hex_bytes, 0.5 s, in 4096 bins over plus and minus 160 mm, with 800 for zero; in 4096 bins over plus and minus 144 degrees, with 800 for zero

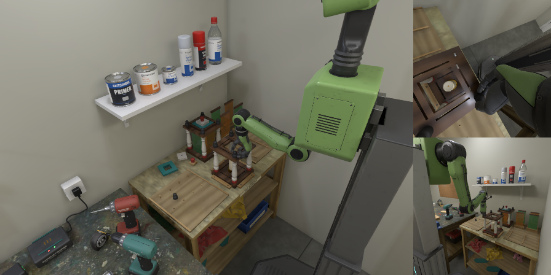R 110 829 1010, -54 83 16, 79 57 -25, 22, tips 15 27 124, 23 63 125, 6 67 125, -10 44 55. Base. Camera 1067, -3 58 81, 100 5 0

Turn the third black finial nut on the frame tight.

8077FD8028028027FEAF17E46D284D80C89581B8008C382E800800800800800800
